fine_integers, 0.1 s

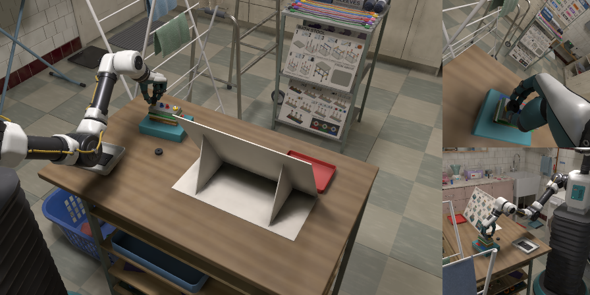R 617 -379 131, -1 0 -100, 92 -40 -1, 20, tips 17 29 124, 24 64 125, 5 64 125, -10 41 58, -21 40 53. Base. Camera -614 -804 993, 75 11 -65, 14 -99 -1
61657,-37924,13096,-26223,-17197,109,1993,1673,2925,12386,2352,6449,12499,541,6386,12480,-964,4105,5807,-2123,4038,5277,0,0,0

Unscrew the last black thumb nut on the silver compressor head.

61638,-37973,13084,-20881,-23401,121,532,1566,4016,12090,2328,6011,12387,552,6032,12363,-974,4142,5751,-2122,4135,5122,-7,-6,1
